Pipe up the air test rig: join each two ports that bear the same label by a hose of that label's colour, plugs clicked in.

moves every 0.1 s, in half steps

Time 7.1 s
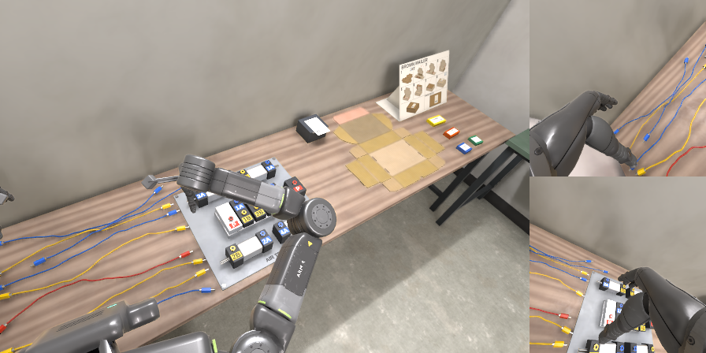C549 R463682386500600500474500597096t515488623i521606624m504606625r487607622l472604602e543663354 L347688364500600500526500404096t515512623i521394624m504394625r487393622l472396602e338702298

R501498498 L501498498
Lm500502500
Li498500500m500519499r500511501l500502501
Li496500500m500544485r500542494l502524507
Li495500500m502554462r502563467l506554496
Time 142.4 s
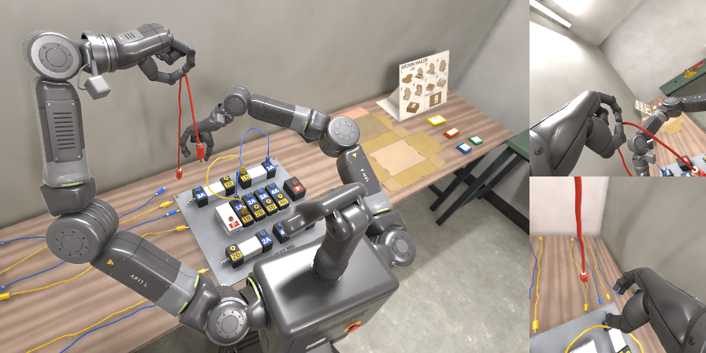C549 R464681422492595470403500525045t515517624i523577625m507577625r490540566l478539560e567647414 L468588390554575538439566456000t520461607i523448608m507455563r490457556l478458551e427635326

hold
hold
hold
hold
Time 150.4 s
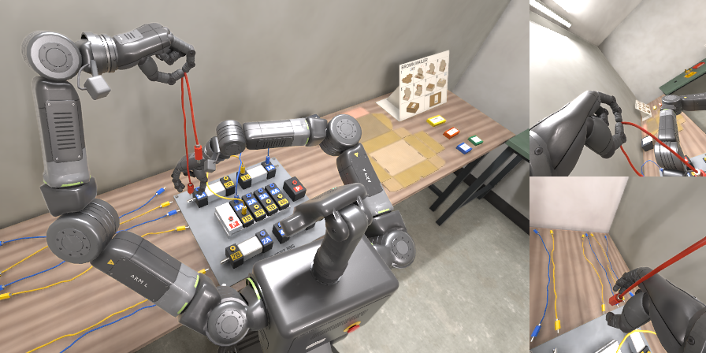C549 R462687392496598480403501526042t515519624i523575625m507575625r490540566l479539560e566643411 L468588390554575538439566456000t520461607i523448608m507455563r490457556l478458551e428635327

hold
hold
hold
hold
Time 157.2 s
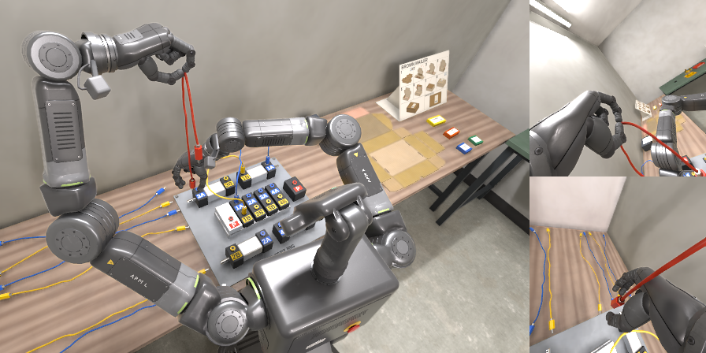C549 R462687396496598481403501526040t515519624i524574625m506574625r490540566l479539559e566644412 L468589390554575538439566456000t520461607i523448608m507455563r490457556l478458551e428635327

R504494499496500501500t500501500
R504490499490500503500t500505500i499498500m500498500
R506488500485500506500t500501500i500499500m500499500
R506488500485500507500
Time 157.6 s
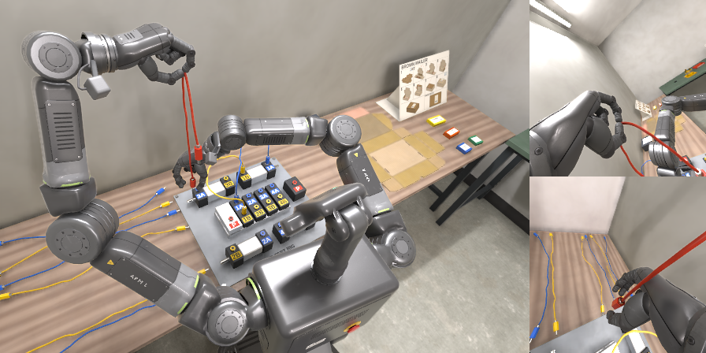C549 R462686396494597475403500526036t515522624i524573625m506573625r490540566l479539559e567645413 L468588390554575538439566456000t520461607i523448608m507455563r490457556l478458551e428635327

R508486501483500507500i500501500
R506486500483500507500
R506490500485500506500
R505492498490500503500
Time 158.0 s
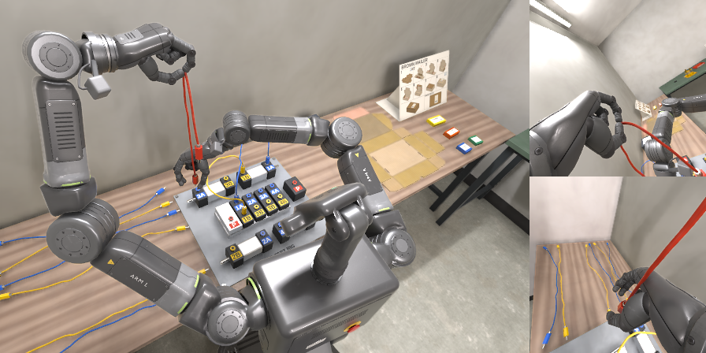C549 R463684396490593464403499526038t515521624i524573625m506573625r490540566l479539559e570650416 L468588390554575538439566456000t520461607i523448608m507455563r490457556l478458551e428635327

R505494498495500502500
hold
R503498499
hold
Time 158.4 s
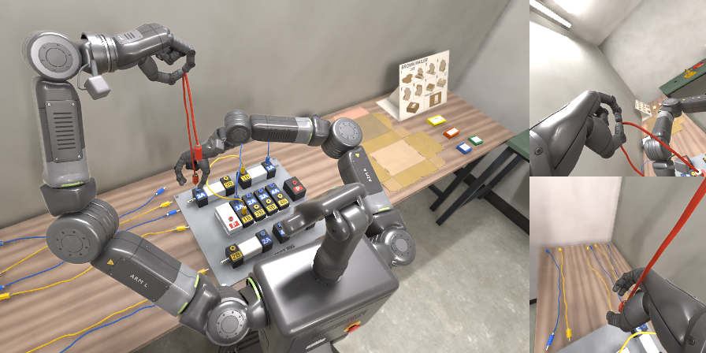C549 R463683396489592462403499526038t515521624i524573625m506573625r490540566l479539559e570650416 L468588390554575538439566456000t520461607i523448608m507455563r490457556l478458551e427635326

hold
hold
hold
hold
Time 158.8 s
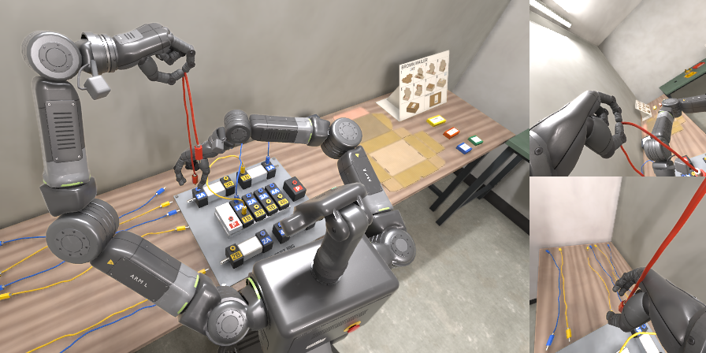C549 R463683396489592462403499526038t515521624i524573625m506573625r490540566l479539559e570650416 L468588390554575538439566456000t520461607i523448608m507455563r490457556l478458551e427635326

R506496502503506499500
R508494507503512499500
R509492510504518499500
R509492511505520498500
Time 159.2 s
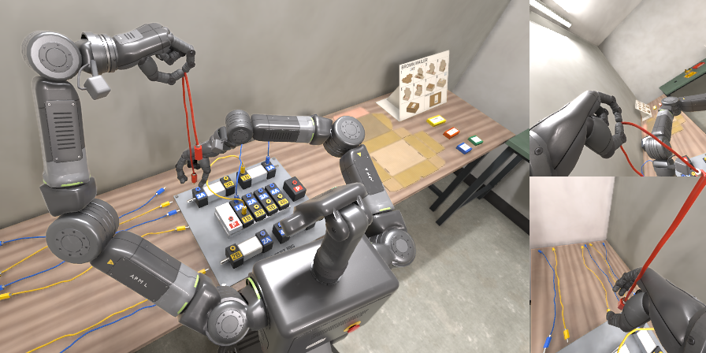C549 R464683397487592464406499533038t515521624i524573625m506573625r490540566l479539559e572647416 L468588390554575538439566456000t520461607i523448608m507455563r490457556l478458551e427635327

R509490510505522498500
R511490512507522498500
R509492510506518500500
R507494509504514499500
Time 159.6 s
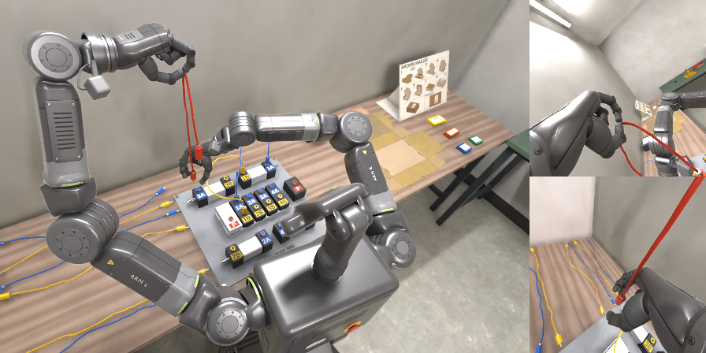C549 R465681400483594471412499547038t515521624i524574625m506573625r490540566l479539559e574641414 L468588390554575538439566456000t520461607i523448608m507455563r490457556l478458551e427635327

hold
hold
hold
hold
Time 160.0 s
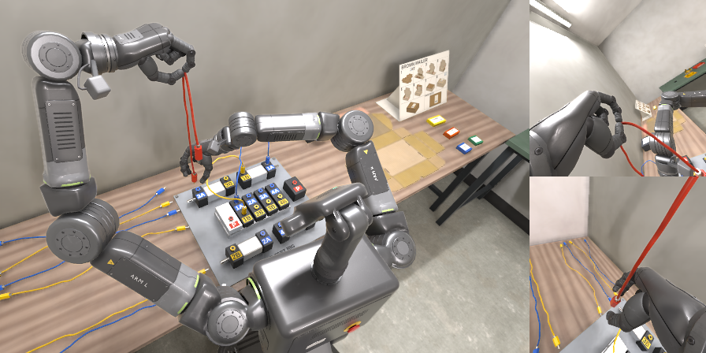C549 R465681401482594472413499549038t515521624i524573625m506573625r490540566l479539559e574640413 L468589390554575538439566456000t520461607i523448608m507455563r490457556l478458551e427635327

hold
hold
hold
hold
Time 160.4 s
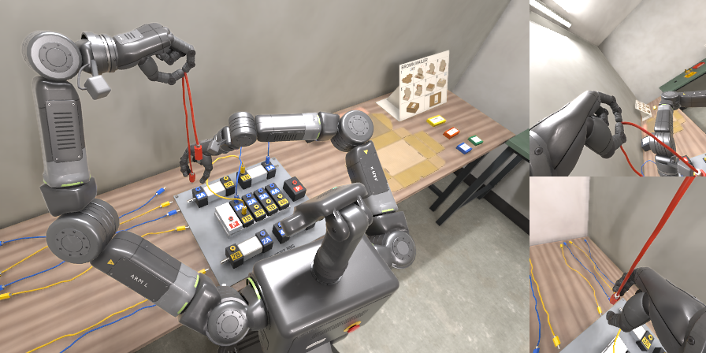C549 R465681401482594472413499549038t515521624i524574625m506573625r490540566l479539559e574640413 L468588390554575538439566456000t520461607i523448608m507455563r490457556l478458551e427635327

hold
hold
hold
hold
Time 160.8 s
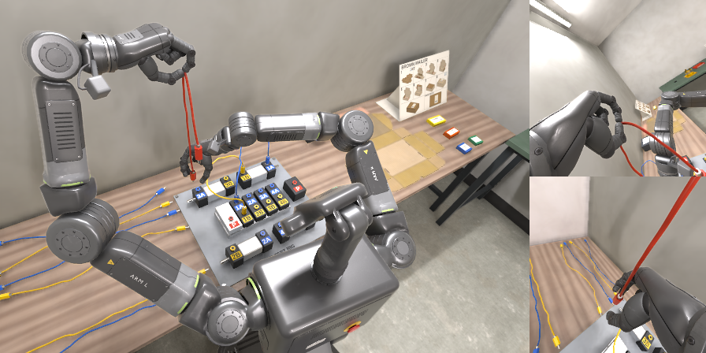C549 R465681401482594472413499549038t515521624i524573625m506573625r490540566l479539559e574640413 L468588390554575538439566456000t520461607i523448608m507455563r490457556l478458551e427635327

hold
hold
hold
hold
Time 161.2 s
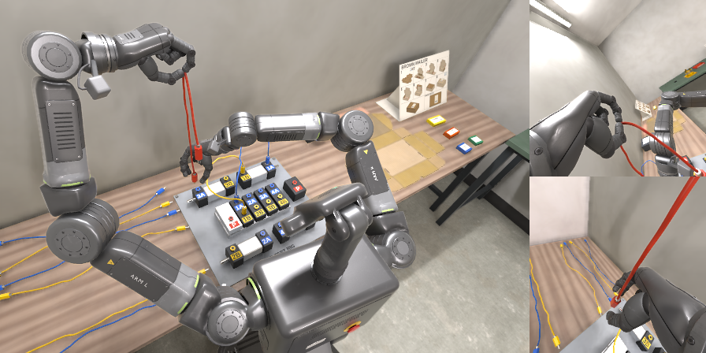C549 R465681401482594472413499549038t515521624i524573625m506573625r490540566l479539559e574640413 L468588390554575538439566456000t520461607i523448608m507455563r490457556l478458551e427635327

hold
hold
hold
hold
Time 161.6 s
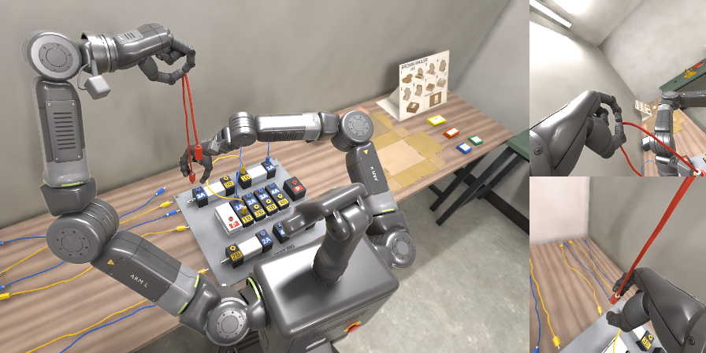C549 R465681401482594472413499549038t515521624i524573625m506573625r490540566l479539559e574640413 L468588390554575538439566456000t520461607i523448608m507455563r490457556l478458551e427635327

hold
hold
hold
hold
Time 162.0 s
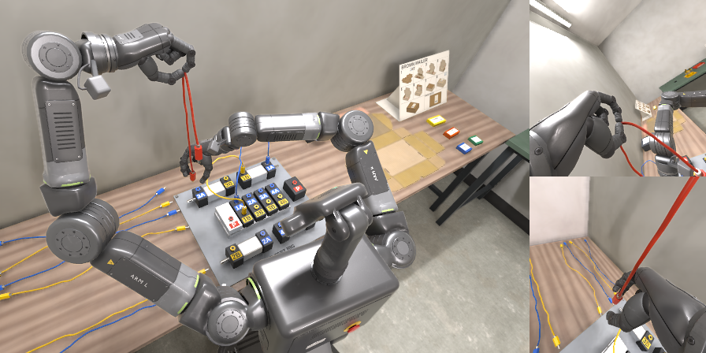C549 R465681401482594472413499549038t515521624i524574625m506573625r490540566l479539559e574640413 L468588390554575538439566456000t520461607i523448608m507455563r490457556l478458551e427635327

hold
hold
R494498487505500498500t500498500i500502500m500502500e485488488
R486498478508500496500e473480480
